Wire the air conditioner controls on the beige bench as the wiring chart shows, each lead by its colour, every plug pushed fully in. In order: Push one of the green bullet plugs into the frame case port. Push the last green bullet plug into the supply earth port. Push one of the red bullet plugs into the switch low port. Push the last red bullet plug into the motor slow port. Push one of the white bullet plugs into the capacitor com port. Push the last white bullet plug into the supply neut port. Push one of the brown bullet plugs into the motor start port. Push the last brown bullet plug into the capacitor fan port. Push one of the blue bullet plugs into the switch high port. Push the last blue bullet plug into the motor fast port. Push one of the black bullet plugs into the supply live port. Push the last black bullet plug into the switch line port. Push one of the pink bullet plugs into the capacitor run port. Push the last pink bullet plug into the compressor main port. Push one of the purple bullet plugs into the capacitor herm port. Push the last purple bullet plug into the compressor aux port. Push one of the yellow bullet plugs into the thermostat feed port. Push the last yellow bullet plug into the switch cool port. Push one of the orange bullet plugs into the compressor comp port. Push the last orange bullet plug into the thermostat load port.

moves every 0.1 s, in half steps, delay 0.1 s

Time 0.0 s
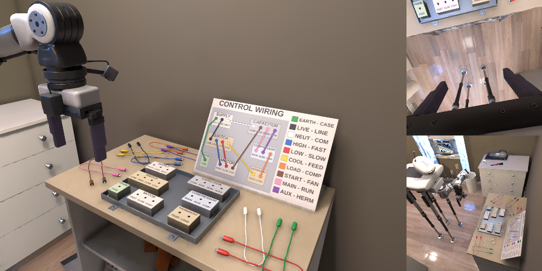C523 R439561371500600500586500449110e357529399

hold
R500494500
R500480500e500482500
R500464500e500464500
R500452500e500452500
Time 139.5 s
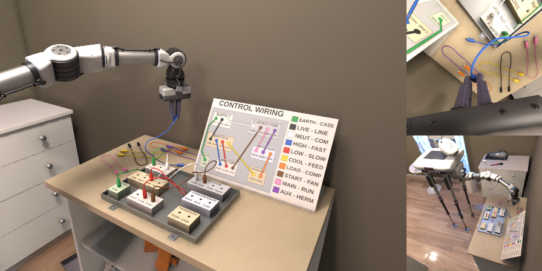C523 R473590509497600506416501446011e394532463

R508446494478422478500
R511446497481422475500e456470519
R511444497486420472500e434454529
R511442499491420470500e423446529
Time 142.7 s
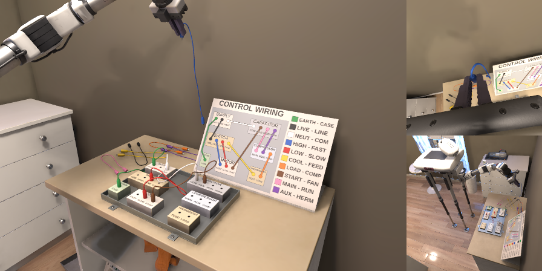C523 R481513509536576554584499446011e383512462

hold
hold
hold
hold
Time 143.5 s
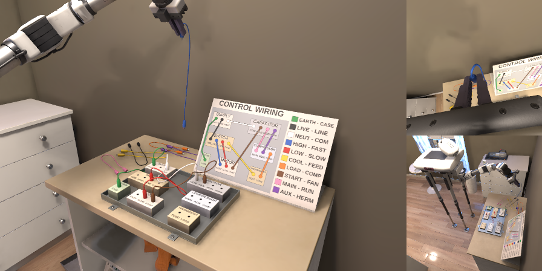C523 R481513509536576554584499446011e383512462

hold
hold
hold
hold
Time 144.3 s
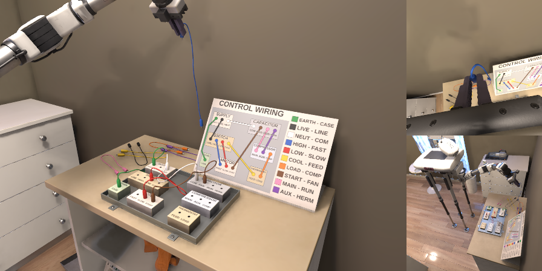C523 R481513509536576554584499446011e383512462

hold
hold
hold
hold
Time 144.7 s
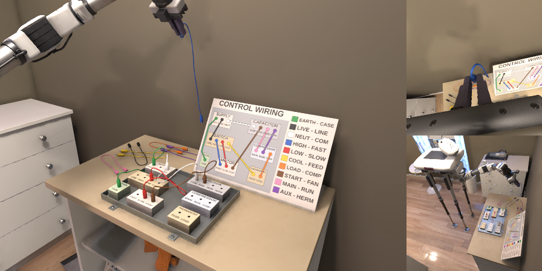C523 R481513509536576554584499446011e383512462

hold
hold
hold
hold
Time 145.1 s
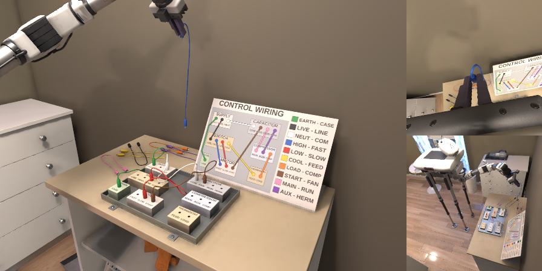C523 R481513509536576554584499446011e383512462

hold
hold
R487500496
R471500492
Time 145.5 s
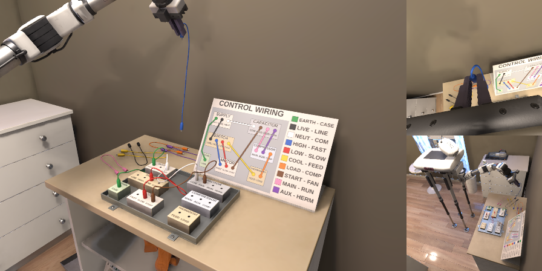C523 R480513509536576554584499446011e382512462

R451500488
R442500483498500499500
R437500481
R433502480
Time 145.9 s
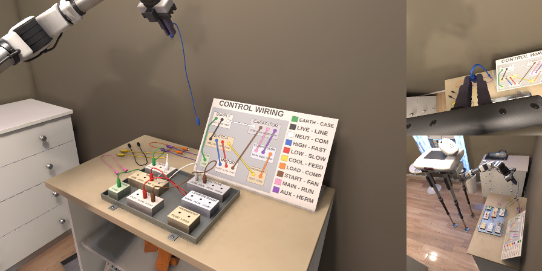C523 R471513506536576554584498446011e373513467

R422502476e423502523
R408500472e411502521
R389500465e399506519
R378502462e391514517
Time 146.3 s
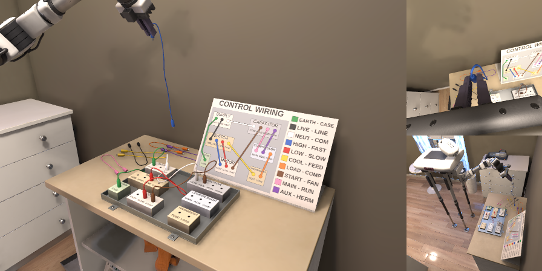C523 R450513500536576554584498446011e351515473

R372504462e389518510
R372508462e391522504
R377520464e387524496
R387536465e381516484
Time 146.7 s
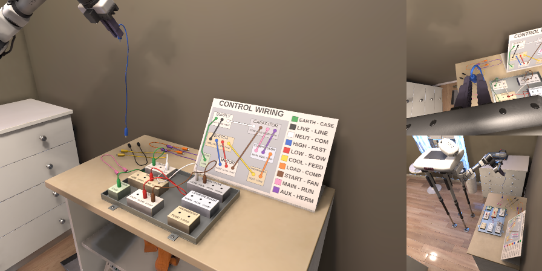C523 R427514493537575554584498446011e334518474

R401552469e387520477
R412562473e390520470
R423570477e403530470
R432576477e415548476
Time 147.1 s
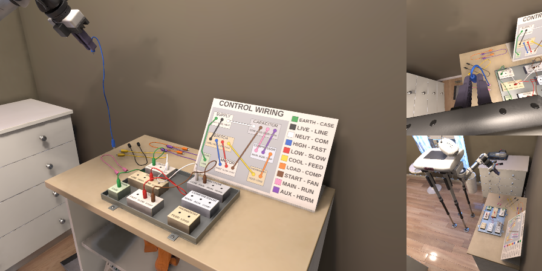C523 R405527486536576555584498446011e305524468

R447588476e437564486
R466600476e451564490
R493610477
R515614480
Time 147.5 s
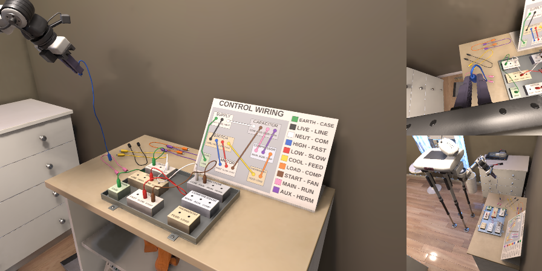C523 R397544482536576555584498446011e295534466

R532612479
R545606479e532534523
R559598475e555520531
R573588471e578512538
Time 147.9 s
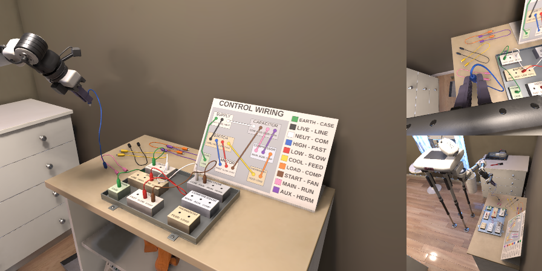C523 R406569477536576554585498447011e301544471

R588578468
R595572468
R595578466
R590584469
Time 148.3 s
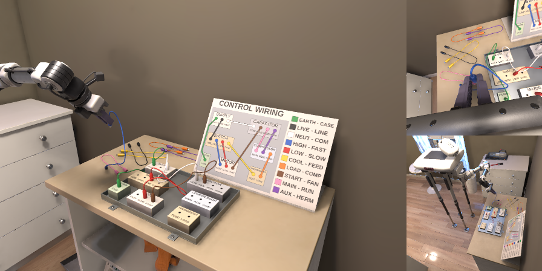C523 R426586470536576554585498447011e324548480

R578584473e598530516
R566578478
R560562478
R559550480
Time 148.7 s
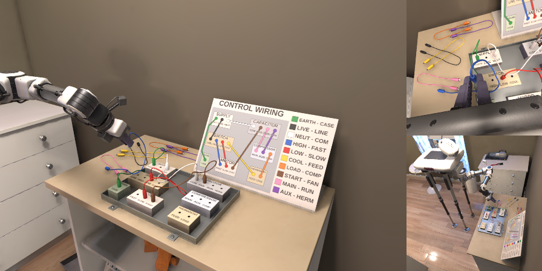C523 R439601465536576554585498447011e339553481

R552546483e561522495
R539548485e546520494
R520550490e527522494
R506552494
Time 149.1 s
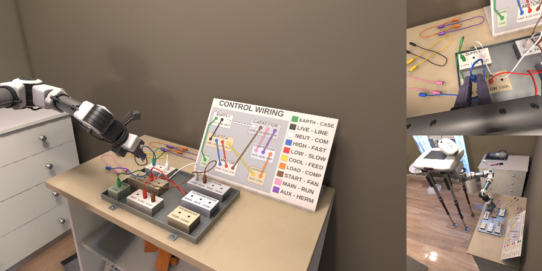C523 R449611462536576554585498447011e352559481

R501542498
R499530497
R499516497
R500506500
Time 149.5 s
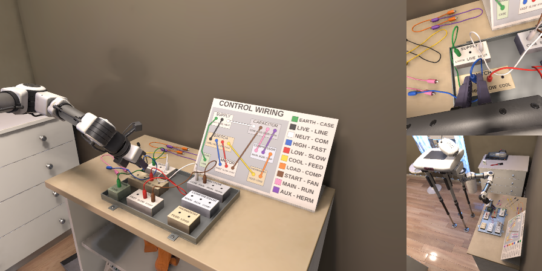C523 R449619461536576554585498447011e353564480

hold
hold
hold
hold
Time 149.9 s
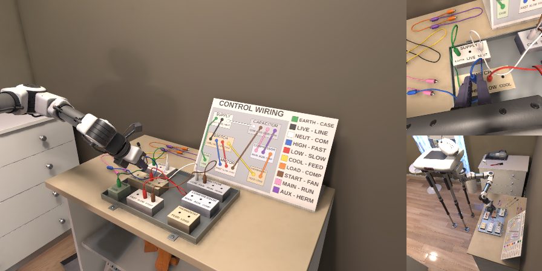C523 R449619461536577554585498447011e353564480

hold
hold
hold
hold
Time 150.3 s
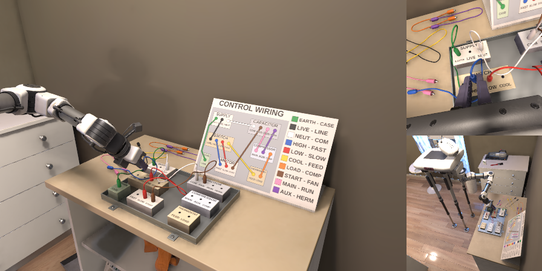C523 R449619461536577554585498447011e353564480

hold
R498508499
R497516501
R497522501
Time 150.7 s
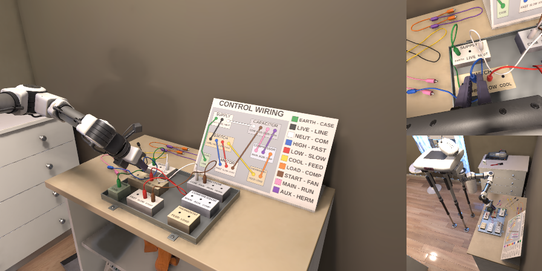C523 R449620461536577554585498447011e353565480

R499522502e503504499
R500520500
R500516500
R500518500
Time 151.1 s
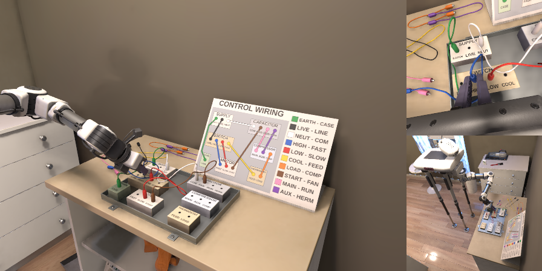C523 R449625461536577554585498447011e353567480

R500522500
R500526500
R500530500
R500528500
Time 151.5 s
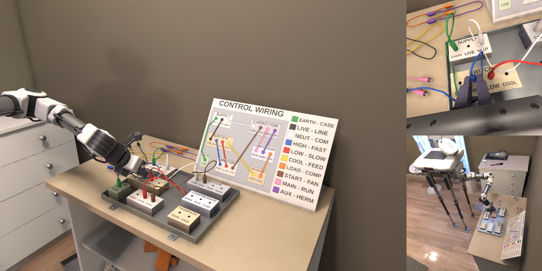C523 R449627461536575555585498447011e353568479

hold
hold
hold
hold
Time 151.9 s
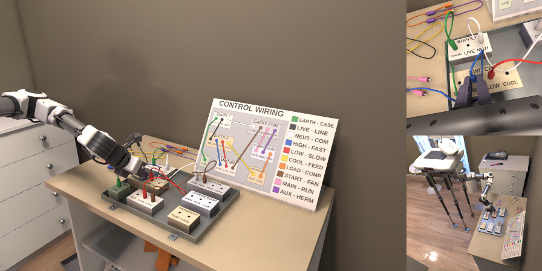C523 R449628461537575555585498447011e353569479

hold
R500510500499500502500
R500502500500500500512
hold
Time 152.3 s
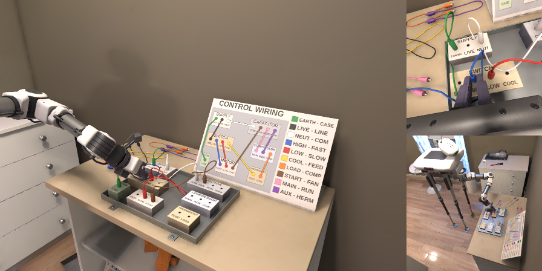C523 R449628461537575555585498447011e353569479

R502500501
hold
R499496497e504492499
R490480484e501484503
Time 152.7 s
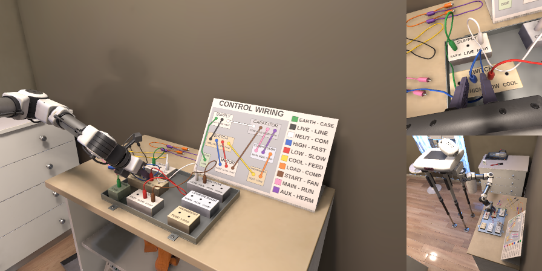C523 R449627461537575555585498447023e354569479

R482454473499502502500e499476504
R480418477497504503500e489462507
R482390485494508504513e478444510
R484378499486516510500e459436510
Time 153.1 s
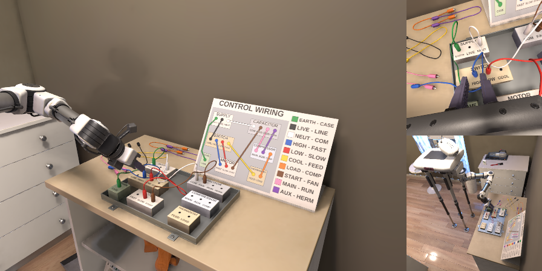C523 R445612457537577552583498444023e351561481

R482384511480526516500e445434507
R473414525470538528500e433454505
R462450532464550539500
R458476537462556544500
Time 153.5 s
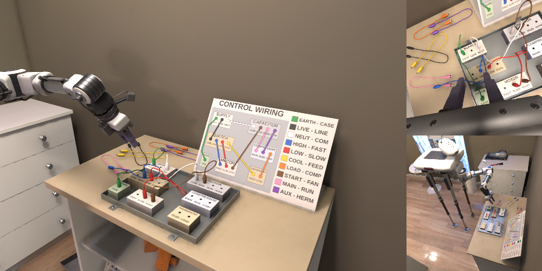C523 R439593461531591527566500425036e339551481

R456496536465558548500
R453502539472558552500
R451502541478558554500e536464499
R449500544486558556500e546424494
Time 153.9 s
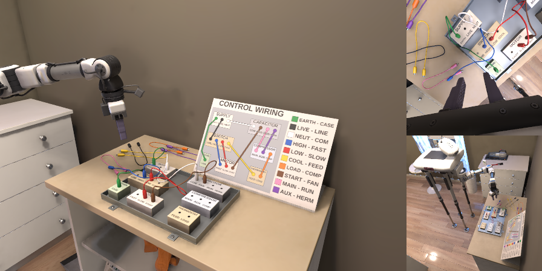C523 R430593469501600499529499404036e340547481

R448498548491558558500e558386483
R450496551499556559500e564400479
R451498553504556558500e569426476
R451514558510556558500e568452478
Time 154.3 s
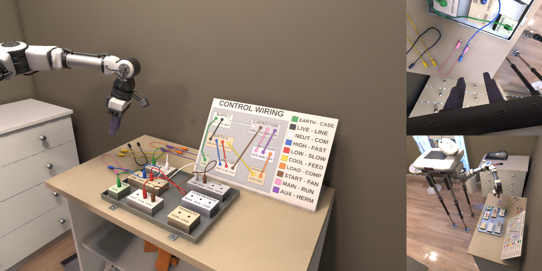C523 R420593478465594503493500400036e349531479

R453534558515556556500e562482485
R463572549516548547500e554518495
R472604539515538537500e559528494
R482616528513528523500e554536495
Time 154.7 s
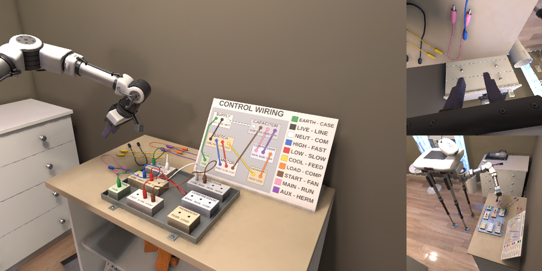C523 R411607490438572531455500411036e365528475

R489606520510520514500e542548499
R494584513506512508500e527548502
R496558507504508506500
R497530501
